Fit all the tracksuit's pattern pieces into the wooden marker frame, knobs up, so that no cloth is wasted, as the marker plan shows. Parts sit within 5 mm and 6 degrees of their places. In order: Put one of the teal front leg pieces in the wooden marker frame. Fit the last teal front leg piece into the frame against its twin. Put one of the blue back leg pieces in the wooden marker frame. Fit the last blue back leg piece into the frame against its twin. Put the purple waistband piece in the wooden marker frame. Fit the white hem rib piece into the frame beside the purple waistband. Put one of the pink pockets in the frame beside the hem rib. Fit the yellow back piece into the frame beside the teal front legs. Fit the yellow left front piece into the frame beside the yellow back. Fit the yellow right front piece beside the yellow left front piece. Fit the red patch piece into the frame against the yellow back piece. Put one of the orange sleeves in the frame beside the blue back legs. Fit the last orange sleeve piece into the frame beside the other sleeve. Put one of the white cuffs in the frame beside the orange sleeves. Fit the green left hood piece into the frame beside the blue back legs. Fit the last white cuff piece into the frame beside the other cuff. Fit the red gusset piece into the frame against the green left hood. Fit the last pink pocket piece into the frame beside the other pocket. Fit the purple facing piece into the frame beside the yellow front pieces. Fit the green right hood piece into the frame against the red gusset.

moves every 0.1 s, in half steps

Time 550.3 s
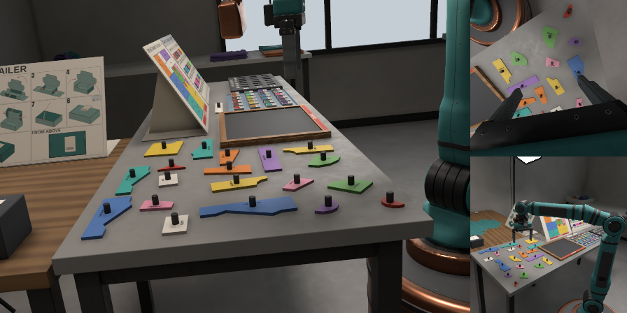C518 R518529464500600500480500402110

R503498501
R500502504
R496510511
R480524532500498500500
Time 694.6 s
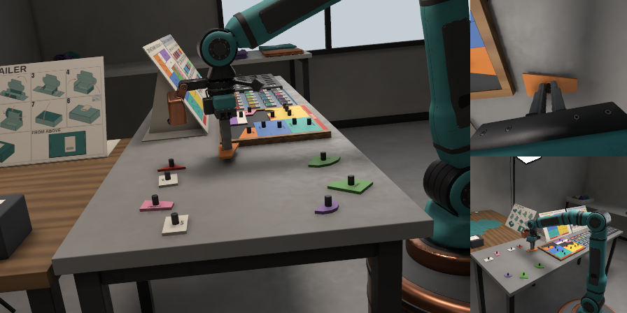C518 R482575516500600500516500401011

R513422587
R518442625
R519470651
R520490657
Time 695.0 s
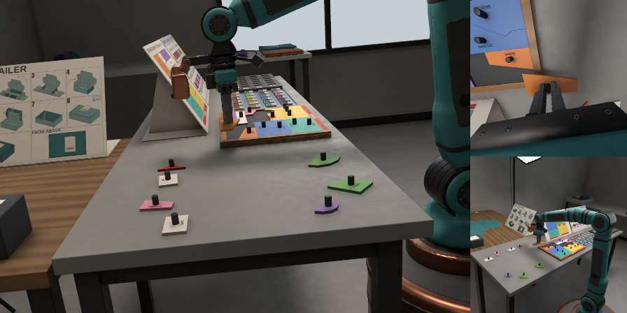C518 R484564535500600499516499401011

R517506634
R513516600
R508522558
R504524527
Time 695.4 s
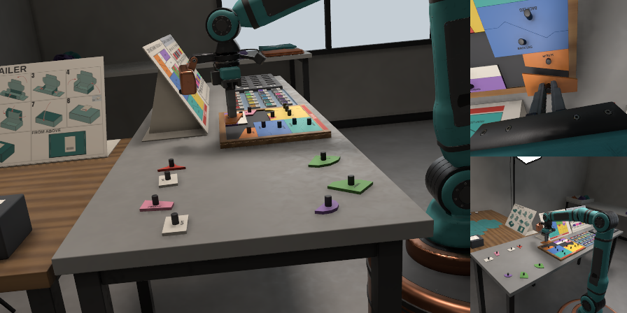C518 R486566554500600500516500401011

R503522510
R503516501
R502510499
R502504499
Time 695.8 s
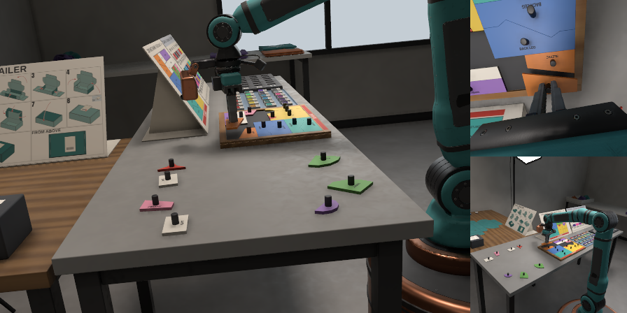C518 R486570555500600500516500401011

hold
hold
hold
R503506501500500500505
R503516501
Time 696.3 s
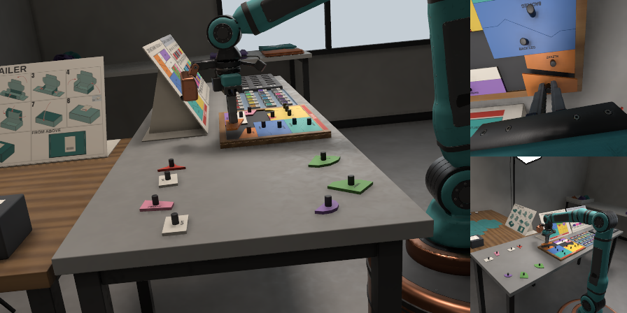C518 R486570555500600500516500401011

R503524501
R500524500
R500522500
R502518499
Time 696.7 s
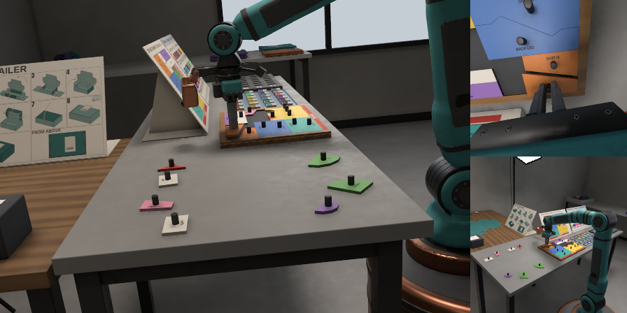C518 R486575555500600500516500401011

R500512496
R499506494
R499504494
hold
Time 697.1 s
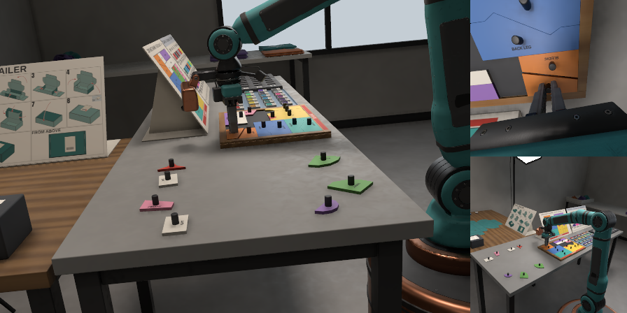C518 R486577554500600500516500401011

R502500499
hold
hold
R502498499500500500511
hold
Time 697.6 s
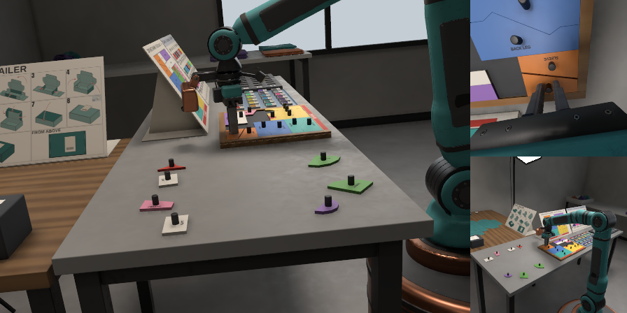C518 R486577554500600500516500401022

hold
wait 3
R501486502
R500472500
R498454492499502503500
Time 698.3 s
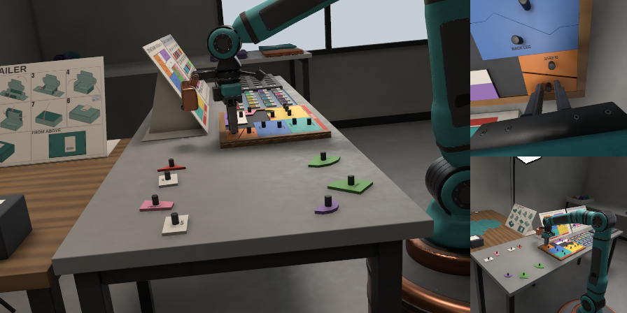C518 R486576554500600500516500401022

R492444479498506501500
R478450450500514500500
R461464423500522500500
R448480392500530500500
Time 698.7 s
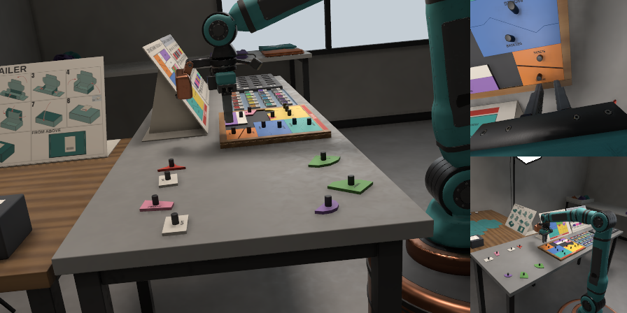C518 R483568547500600500509500400022

R438490375500536500500
R435496365500538500500
R433498361500538500500
R433498359498538501500
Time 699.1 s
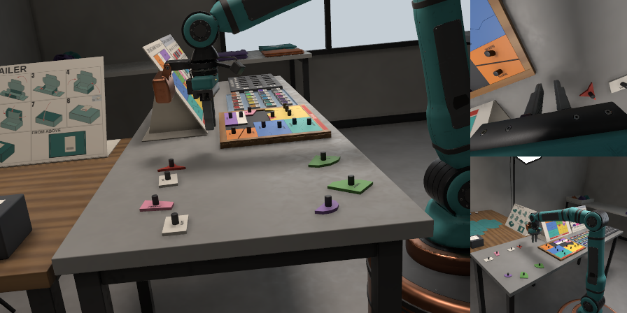C518 R471567525500600501487501401022

R431498360498540501500
R431500360498540501500
R432502364498540501500
R439510372498536501500
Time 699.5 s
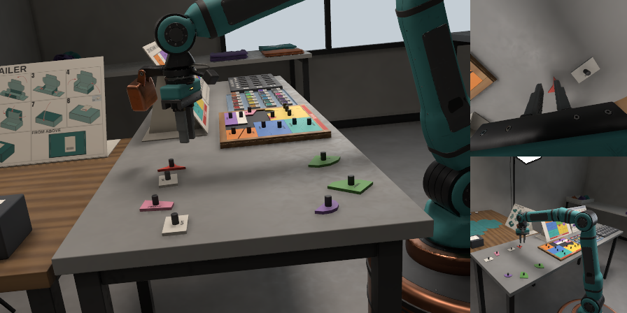C518 R459567501500600501464501407022

R446518386498532501500
R459524415498524501500
R473524444498516501500
R487522473
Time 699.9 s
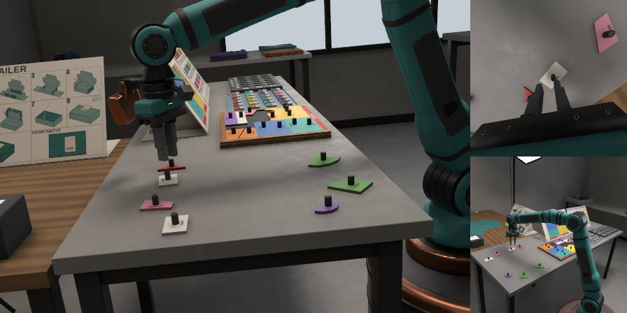C518 R451571484500600501449500414022

R497516488
R501510497
R501504502
hold
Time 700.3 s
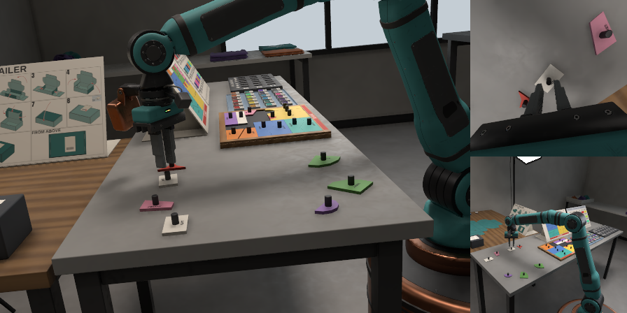C518 R451573482500600500448500414022

hold
R503498501
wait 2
R502506499
R502518499
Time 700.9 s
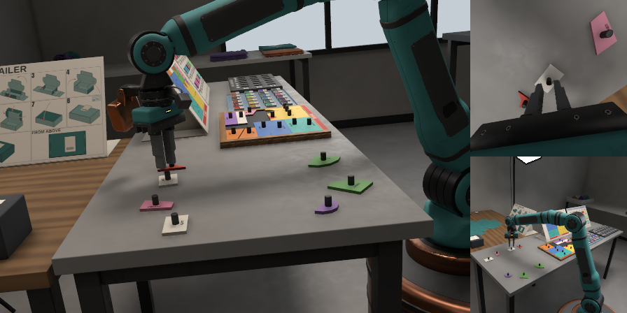C518 R451574482500600500448500414022

R502528499
R503532501
R503526501
R503516501
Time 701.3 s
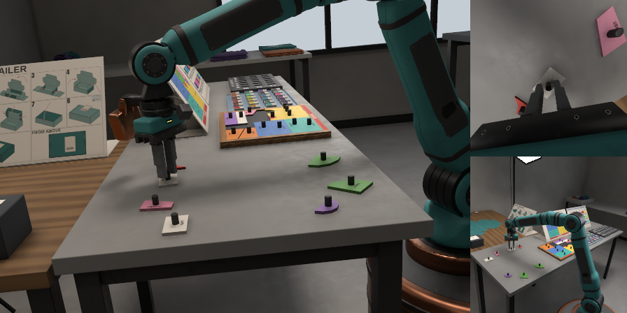C518 R451580482500600500448500414022

R501506502
hold
hold
R503496501500500500478
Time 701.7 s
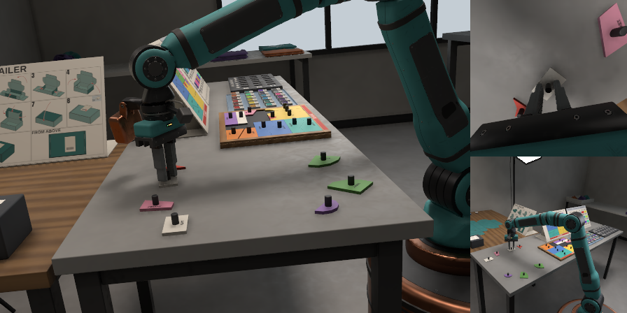C518 R451581482500600500448500414022

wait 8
R501496502
hold
hold
R504476503
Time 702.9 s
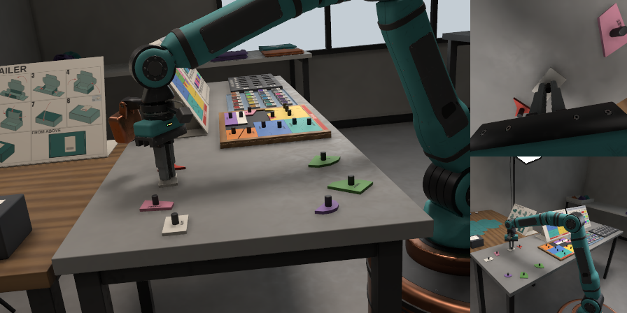C518 R451581482500600500448500414011

R504454505
R510428517
R518414533500502500500
R534424566
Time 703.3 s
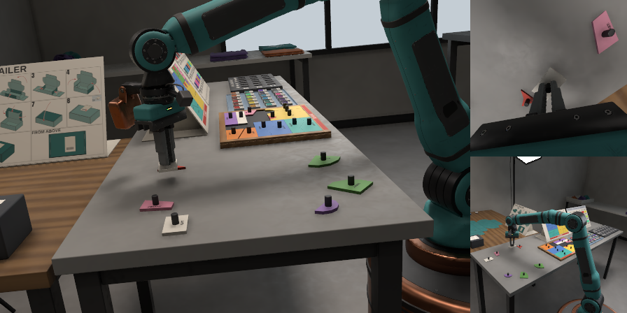C518 R452571485500600500448500415011

R548442597500504500500
R561466622500504500500
R569484635500504500500
R572494641502504499500
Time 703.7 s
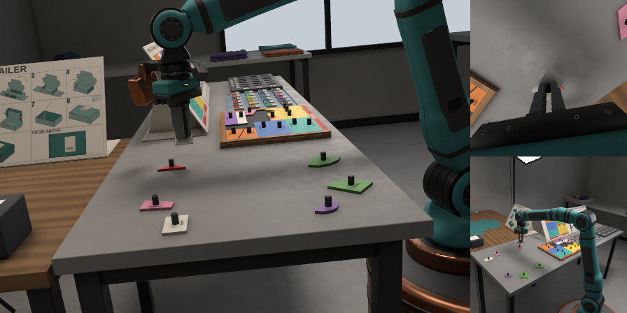C518 R461564503500600499446499416011

R574498644502504499500
R572498645502504499500
R573498647502504499500
R575498646503504501500
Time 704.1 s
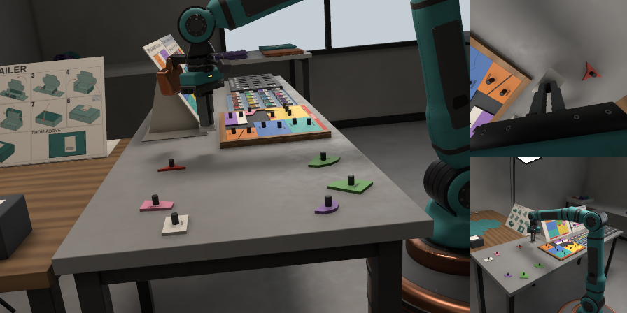C518 R473564528500600499444499417011

R575498646503504501500
R574496644503504501500
R571498643500506500500
R568500638
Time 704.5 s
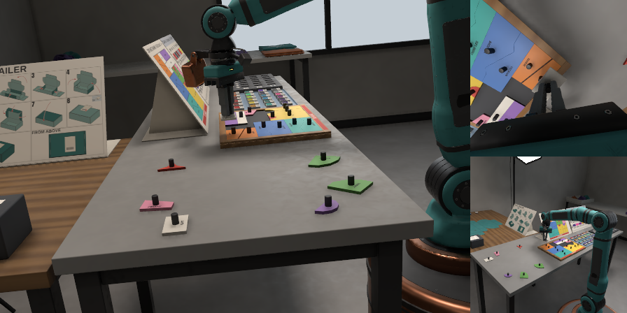C518 R485564553499600499442499419011

R566504628502504499500
R553508606
R539516577
R521522543502502499500
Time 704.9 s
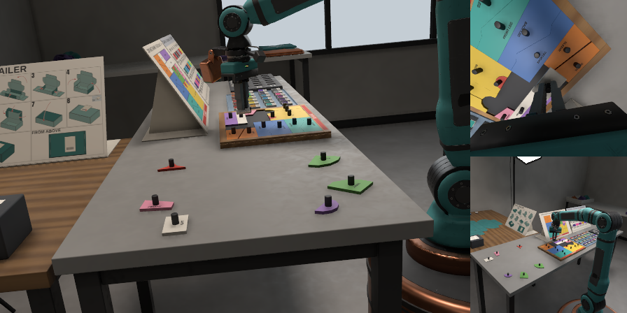C518 R494565572500600499440499420011

R511524519
R505520506
R503516501
hold
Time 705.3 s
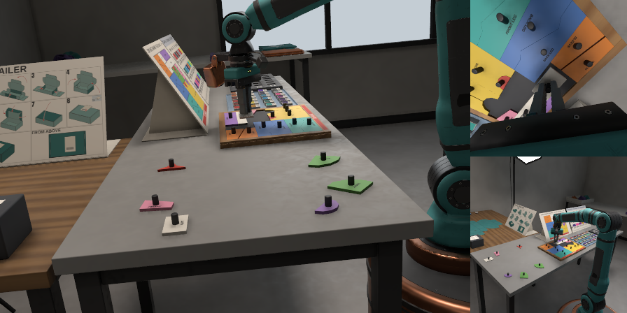C518 R495569575500600500440500420011

R502504499
hold
hold
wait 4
R501498497
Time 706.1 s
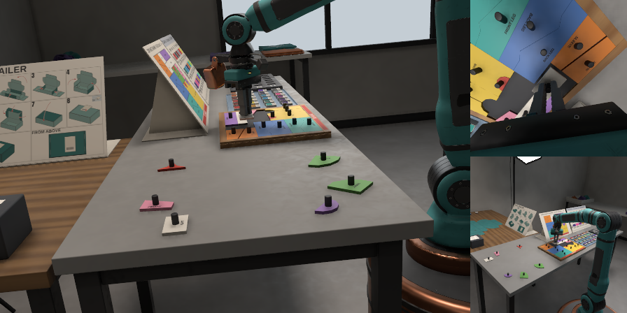C518 R495570575500600500440500420011

hold
hold
hold
R502506499500500500505
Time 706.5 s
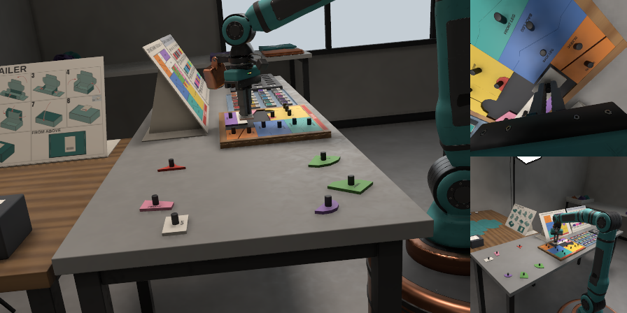C518 R495570574500600500440500420011

R501512497
R501518497
R501518497
R502514499
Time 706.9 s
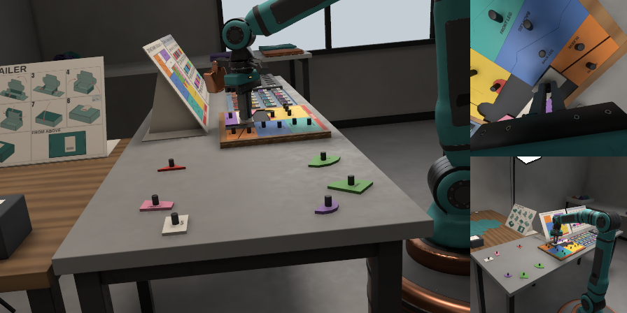C518 R495573574500600500440500420011

R502508499
hold
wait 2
R503500501
R503502501
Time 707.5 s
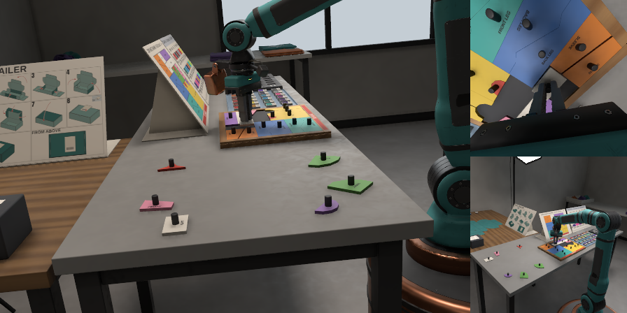C518 R495574574500600500440500420011

R503508501
R502510499
R502510499
R504506498
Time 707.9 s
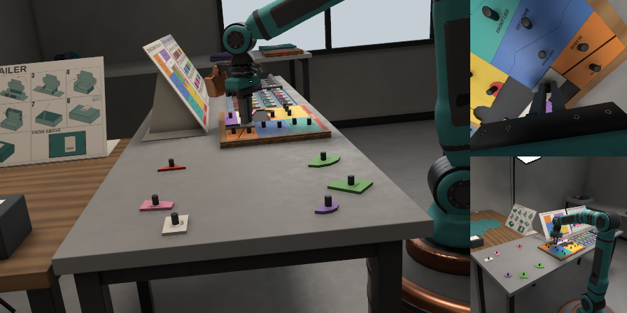C518 R495576574500600500440500420011

R504504498
R504504498
hold
hold
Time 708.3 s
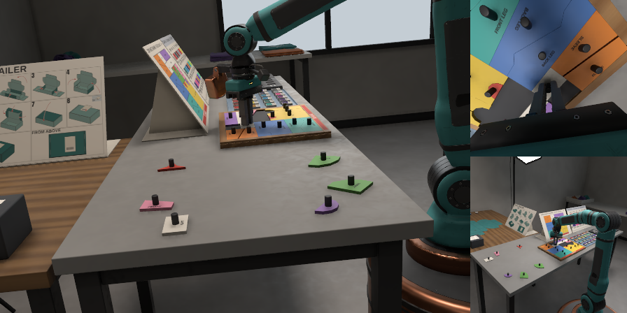C518 R496577574500600500440500420011

hold
R502498499500500500511
hold
hold
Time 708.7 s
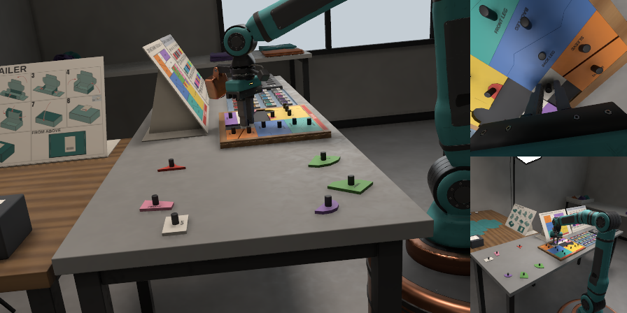C518 R496577574500600500440500420022

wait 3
R502486499
R502472499
R506454490
R510444475
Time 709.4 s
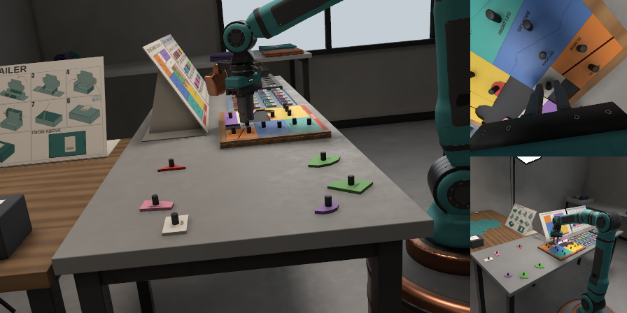C518 R496574574500600500440500420022

R522450445
R533462411
R547478380500502500500
R552490358
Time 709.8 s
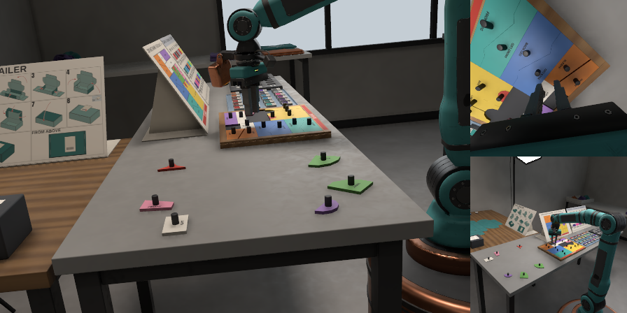C518 R501567561500600500440500420022

R557496346500504500500
R560498343
R562498342
R560498343498502501500
